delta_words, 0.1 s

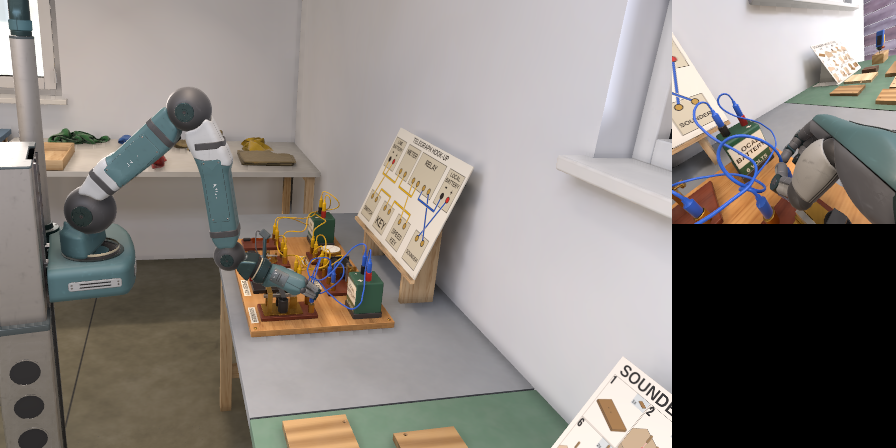R -5 665 1378, 63 53 57, 67 0 -74, 0, tips 17 37 107, 19 52 109, 7 44 74. Base. Camera 755, 2 33 94, 100 -7 0

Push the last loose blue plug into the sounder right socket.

R right 0 open 1t501511493i503489493m500500498 B500500500
